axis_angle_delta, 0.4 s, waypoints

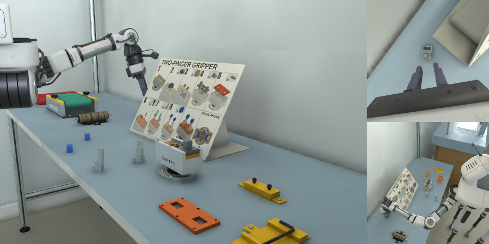R 779 337 927, 27 -9 -96, -55 -83 -8, 29. Base. Camera 108 -887 1141, 56 80 -24, 82 -57 0

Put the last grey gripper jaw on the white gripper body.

position: 3.6 -0.3 -6.9; rotation: -0.40 -0.09 -0.91 18.7
base: 0.0 0.0 0.0
